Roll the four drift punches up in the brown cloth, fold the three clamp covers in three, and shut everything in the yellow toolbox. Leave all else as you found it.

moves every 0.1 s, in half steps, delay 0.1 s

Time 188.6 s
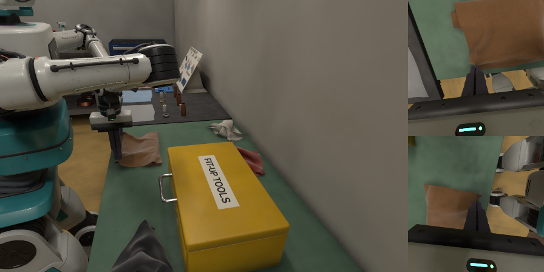C528 R425623431500600500403500474002e477529383 L411623478500600501525501403002e366529532

hold
hold
hold
R500502500 L500504500
R500506500 L500506500
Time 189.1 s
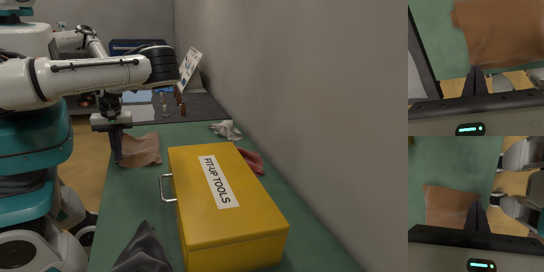C528 R425624431500600500403500474002e477530383 L411623478500600501525501403002e367530532

R498510500 L500510500
R498512500 L498512500
R498508500 L498508500
R498504500500500500512 L498504500500500500515
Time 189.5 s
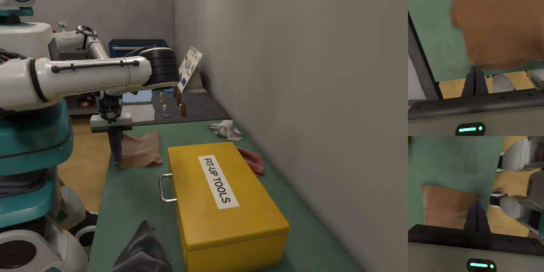C528 R425626431500600500403500474002e476531383 L411626478500600500525501403002e367531532

L498502502
R496502497500502500517 L498500502500500500521
R492500497 L494498501
R488498496500500500503 L492496501500500500504
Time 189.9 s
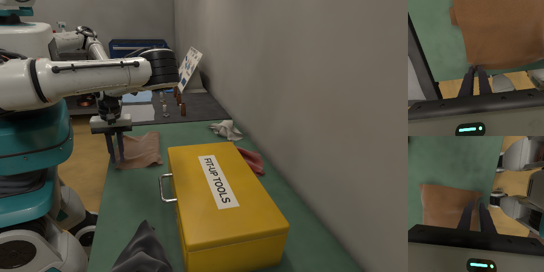C528 R424626430500600500403500475019e476532384 L411626478500600500525500403022e367531532

R486496498 L490492500
R488494498500500500505 L490488500500500500504
R496492499 L498486500500494500500
R504488503500500500504 L506484499500488500503
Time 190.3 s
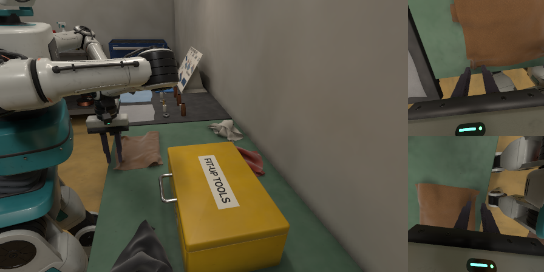C528 R421626430500600500403500475027e476532385 L408624478500600500525500403030e364531532

R509482505 L512482500500482500500
R513480508500500500505 L516480500500476500504
R517480509 L518478499500472500500
R519478509500500500504 L522480499500468500504e517486497
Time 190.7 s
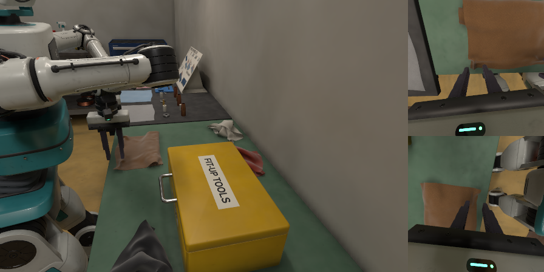C528 R423622431500600500403500475036e476530384 L411620478500600500538500408037e365529532

R521478509 L524482500500464500500e519486495
R521482511500500500504 L524482500500464500503e517490497
R521486511 L524486500500464500500e517492497
R522488512500500500504 L524490500500466500503
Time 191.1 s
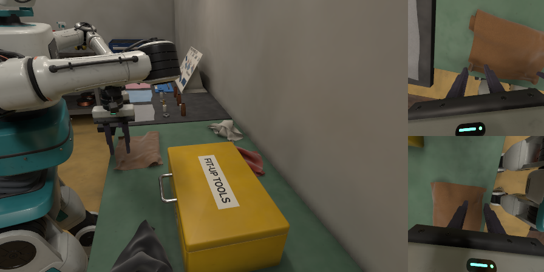C528 R428617433500600500403500475044e477527381 L416616478500600500561500421044e368527531

R521494509 L522494499500468500500
R521496509500500500503 L522496499500470500503
R519498509 L522500499500472500500
R519500507500500500504 L522502501500472500504
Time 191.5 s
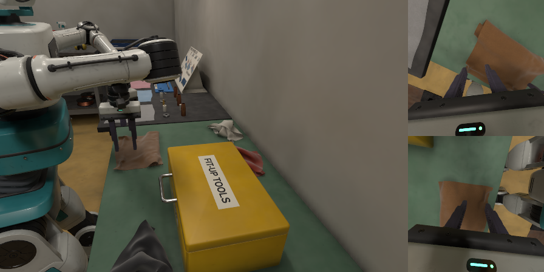C528 R432616435500600500403500475051e478526379 L421614478500600500579501439050e372526530

R521502507 L522500501500472500500
R521502509500500498503 L522500501500474498503
R521500509 L522502499500474498500
R521500509500500500503 L524502500500472500503
